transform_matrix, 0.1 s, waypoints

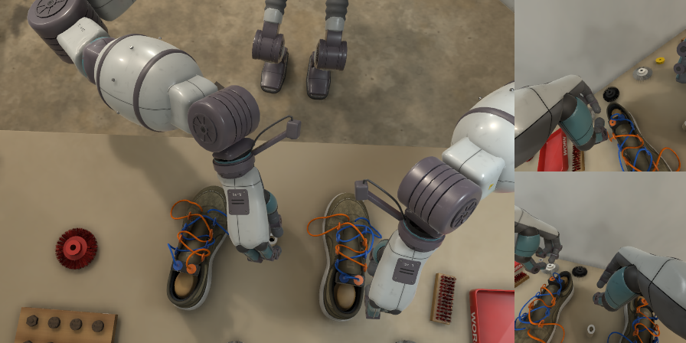R 874 8 205, 14 37 -92, 99 0 14, 3, tips 21 41 153, 24 75 155, 9 54 93. L 915 190 180, -2 -4 -100, -100 0 2, 3, tips 25 -41 134, 26 -76 136, 8 -54 93. Base. Camera 980 5 1023, -27 -6 -96, -16 99 -1
right matrix: -0.049 0.989 0.136 0.874 0.928 -0.005 0.372 0.008 0.369 0.145 -0.918 0.205; gripper: 0.003; thumb: 0.021 0.041 0.153; index: 0.024 0.075 0.155; middle: 0.009 0.054 0.093
left matrix: -0.002 -1.000 -0.023 0.915 -0.999 0.002 -0.037 0.190 0.037 0.023 -0.999 0.180; gripper: 0.003; thumb: 0.025 -0.041 0.134; index: 0.026 -0.076 0.136; middle: 0.008 -0.054 0.093
base: 0.000 0.000 0.000

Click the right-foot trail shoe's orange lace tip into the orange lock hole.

right matrix: -0.051 0.990 0.130 0.874 0.928 -0.002 0.373 0.010 0.370 0.140 -0.919 0.206; thumb: 0.022 0.040 0.153; index: 0.023 0.076 0.155
left matrix: -0.001 -1.000 0.010 0.914 -0.996 0.000 -0.085 0.207 0.085 -0.010 -0.996 0.174; thumb: 0.024 -0.041 0.134; middle: 0.008 -0.054 0.092
